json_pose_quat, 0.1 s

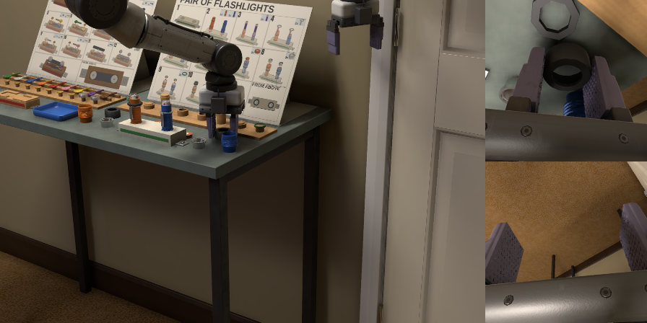R 103 -250 207, 0 -3 -100, 4 -100 3, 94. L 144 54 24, 0 -1 -100, -47 -88 1, 39. Base. Camera -1505 541 609, 89 -29 -36, -31 -95 -1
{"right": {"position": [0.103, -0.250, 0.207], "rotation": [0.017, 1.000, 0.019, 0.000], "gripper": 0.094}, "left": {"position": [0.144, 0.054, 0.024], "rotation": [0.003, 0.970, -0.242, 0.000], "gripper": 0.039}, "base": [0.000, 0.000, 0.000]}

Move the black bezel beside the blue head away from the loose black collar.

{"left": {"position": [0.137, 0.047, 0.036], "rotation": [0.003, 0.954, -0.301, 0.000], "gripper": 0.000}}
